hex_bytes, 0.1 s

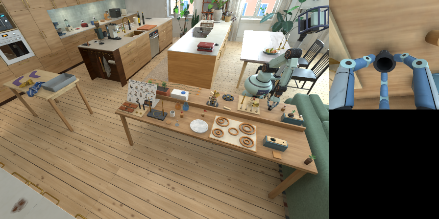R 1208 1180 1323, 0 100 0, 50 0 -87, 49, tips 0 -31 147, 29 16 146, -28 17 147. Base. Camera 1236, -3 66 75, 100 5 0

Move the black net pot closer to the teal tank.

7EC80977C800800800C32800800800800800800800800800800800800
